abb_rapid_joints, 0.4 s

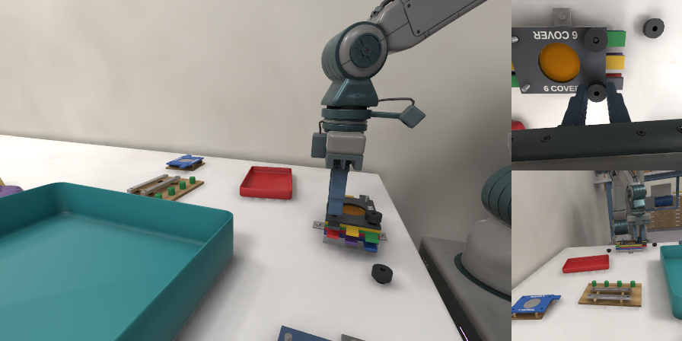R joints -8 1 13 122 0 57 -162, 397 127 71, 0 0 -100, -5 100 0, 23. Torso joints 374. Base. Camera 416 521 231, 28 -92 -28, -96 -29 2
MoveAbsJ [-7.9,1.3,12.8,121.8,-0.2,57.1,-162.3], vmax, fine, tool0;
g_MoveTo 22.6;
Set_torso [374.0];
Set_base [0.0,0.0,0.0];

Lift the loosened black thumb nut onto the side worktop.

MoveAbsJ [-7.9,0.7,12.7,121.0,0.0,58.5,-155.4], vmax, fine, tool0;
g_MoveTo 16.9;
